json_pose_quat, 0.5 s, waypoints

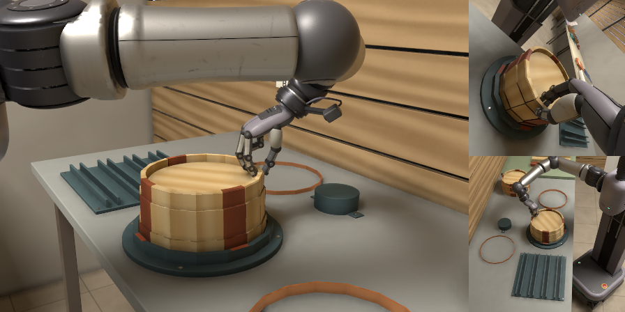R 407 -323 112, 5 7 -100, -37 93 5, 9, tips 12 27 105, 20 48 105, 5 49 105, -9 37 47. Base. Camera -383 -457 380, 93 21 -29, 22 -98 0
{"arm": {"position": [0.407, -0.323, 0.112], "rotation": [0.031, -0.190, 0.981, 0.031], "gripper": 0.009, "thumb": [0.012, 0.027, 0.105], "index": [0.020, 0.048, 0.105], "middle": [0.005, 0.049, 0.105], "ring": [-0.009, 0.037, 0.047]}, "base": [0.000, 0.000, 0.000]}

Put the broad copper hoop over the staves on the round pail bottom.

{"arm": {"position": [0.407, -0.323, 0.150], "rotation": [0.027, -0.189, 0.981, 0.038], "gripper": 0.022, "thumb": [0.012, 0.021, 0.105], "index": [0.020, 0.057, 0.105], "middle": [0.005, 0.056, 0.105], "ring": [-0.009, 0.034, 0.055]}, "base": [0.000, -0.001, 0.001]}
